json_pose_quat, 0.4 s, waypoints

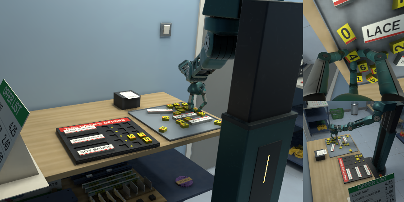R 524 -308 804, 0 0 -100, 73 68 0, 28, tips 0 -24 152, 18 10 151, -19 11 152. Base. Camera -674 781 1377, 79 -52 -32, -54 -84 5
{"arm": {"position": [0.524, -0.308, 0.804], "rotation": [0.002, -0.399, -0.917, 0.000], "gripper": 0.028, "thumb": [0.000, -0.024, 0.152], "index": [0.018, 0.010, 0.151], "middle": [-0.019, 0.011, 0.152]}, "base": [0.000, 0.000, 0.000]}

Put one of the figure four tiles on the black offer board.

{"arm": {"position": [0.524, -0.308, 0.809], "rotation": [-0.003, -0.400, -0.917, 0.000], "gripper": 0.011, "thumb": [0.000, -0.015, 0.149], "index": [0.013, 0.008, 0.149], "middle": [-0.011, 0.006, 0.149]}}
